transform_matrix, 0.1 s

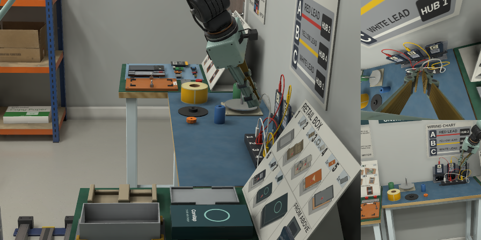R 781 456 204, 44 25 -86, -24 -89 -38, 11. Camera 446 -1164 738, 7 93 -35, 100 -7 2
matrix: 0.865 -0.237 0.443 0.781 -0.374 -0.892 0.253 0.456 0.335 -0.385 -0.860 0.204; gripper: 0.011

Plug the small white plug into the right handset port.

matrix: 0.854 -0.155 0.496 0.810 -0.264 -0.952 0.156 0.436 0.448 -0.264 -0.854 0.219; gripper: 0.000
